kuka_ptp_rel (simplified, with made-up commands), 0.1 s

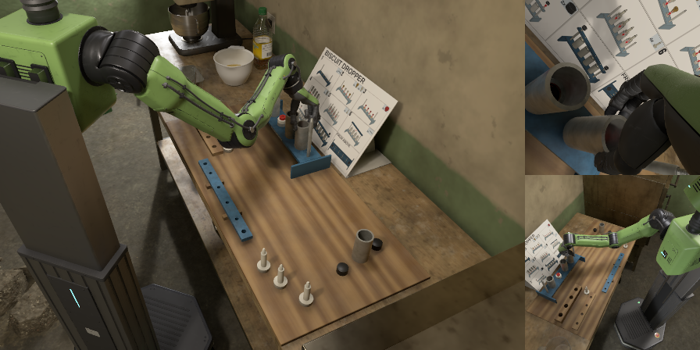R joints 28 29 79 -96 24, 518 -450 153, -38 -8 -92, 70 -67 -23, 41, tips 14 19 124, 24 76 125, 6 75 125, -10 41 63. Torso joints 887. Base. Camera -622 -697 969, 71 24 -66, 32 -95 0

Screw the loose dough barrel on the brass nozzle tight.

PTP_REL {A1 0.87, A2 0.10, A3 -1.34, A4 -2.24, A5 10.85}
GRIP(26.3)
SET_thumb({thumb_x -0.4, thumb_y -10.3, thumb_z 2.8})
SET_index({index_x 1.1, index_y 4.6, index_z 1.0})
SET_middle({middle_x 0.0, middle_y 3.8, middle_z 1.9})
SET_ring({ring_x 0.0, ring_y 0.1, ring_z 1.5})
